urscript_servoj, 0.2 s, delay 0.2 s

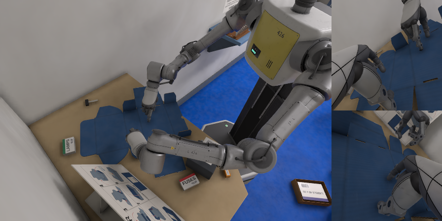R joints 34 22 -38 99 43 -71 -5, 636 -45 18, 0 1 -100, 56 83 1, 35, tips 14 21 133, 17 97 136, 7 47 77, -11 44 68. L joints 48 33 -33 68 96 -60 -57, 750 137 57, 9 -33 -94, -28 90 -34, 30, tips 15 -19 122, 16 -82 124, 7 -47 80, -11 -44 71. Torso joints 763. Base. Camera 777 581 814, -21 -60 -77, -96 28 4
servoj([0.5886, 0.3922, -0.6605, 1.7241, 0.7529, -1.2318, -0.0787]) # right
rq_move(169) # right
set_thumb([0.014, 0.021, 0.133]) # right
set_index([0.017, 0.097, 0.136]) # right
set_middle([0.007, 0.047, 0.077]) # right
set_ring([-0.011, 0.044, 0.068]) # right
servoj([0.8308, 0.5731, -0.5709, 1.1825, 1.6760, -1.0408, -0.9964]) # left
rq_move(182) # left
set_thumb([0.015, -0.019, 0.122]) # left
set_index([0.016, -0.082, 0.124]) # left
set_middle([0.007, -0.047, 0.080]) # left
set_ring([-0.011, -0.044, 0.071]) # left
set_torso([0.763])
set_base([0.000, 0.000, 0.0000])

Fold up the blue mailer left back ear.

servoj([0.5750, 0.4033, -0.6606, 1.7176, 0.7609, -1.2221, -0.0961]) # right
rq_move(157) # right
set_thumb([0.011, 0.013, 0.134]) # right
set_index([0.017, 0.092, 0.136]) # right
set_middle([0.007, 0.047, 0.072]) # right
set_ring([-0.011, 0.045, 0.063]) # right
servoj([0.8302, 0.5742, -0.5735, 1.1867, 1.6691, -1.0354, -0.9923]) # left
rq_move(181) # left
set_thumb([0.014, -0.019, 0.122]) # left
set_index([0.016, -0.083, 0.124]) # left
set_base([0.000, 0.000, -0.0002])
